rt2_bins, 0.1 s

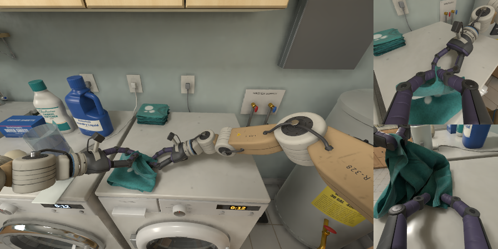R 528 57 25, 16 87 -46, 96 -24 -12, 20, tips 0 -18 146, 0 18 147. L 490 115 112, 56 -69 -46, -78 -63 0, 0, tips 0 10 144, 0 -7 144. Base. Head -9 36. Camera 113 -12 490, 80 -12 -58, -15 -99 0

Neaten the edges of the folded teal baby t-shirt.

0 130 130 131 128 128 128 214 128 128 128 128 128 128 128 128 128 128 128 128 255 128 128 128 128 128 128 128 128 128 128 128
